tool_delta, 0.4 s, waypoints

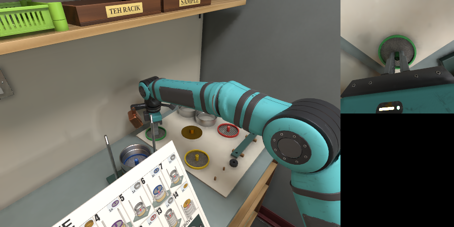R -88 579 718, 0 100 0, 28 0 -96, 13. Base. Camera 1407, -2 56 83, 100 3 0

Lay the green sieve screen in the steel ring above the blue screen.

R435585393499499529487 B500500500
